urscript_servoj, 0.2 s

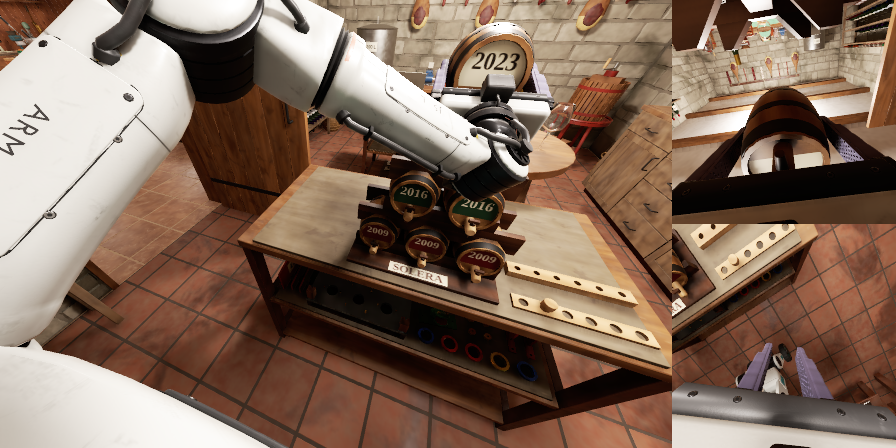R joints 132 86 -108 122 106 -109 78, 320 -390 270, 0 0 -100, -64 -77 0, 42. L joints 122 -6 -125 84 18 -78 -57, 680 -55 490, 97 0 24, 0 100 0, 123. Torso joints 399. Base. Head 20 42. Camera 149 28 554, 70 25 -67, 34 -94 0
servoj([2.3112, 1.4954, -1.8874, 2.1253, 1.8452, -1.8994, 1.3642]) # right
rq_move(171) # right
servoj([2.1316, -0.1013, -2.1763, 1.4612, 0.3226, -1.3644, -0.9974]) # left
rq_move(10) # left
set_torso([0.399])
set_base([0.000, 0.000, 0.0000])
set_head([0.3489, 0.7340])

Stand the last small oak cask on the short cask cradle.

servoj([2.3112, 1.4966, -1.8874, 2.1259, 1.8447, -1.8995, 1.3637]) # right
servoj([2.0912, -0.1167, -2.1931, 1.4604, 0.2909, -1.3966, -0.9714]) # left
rq_move(30) # left
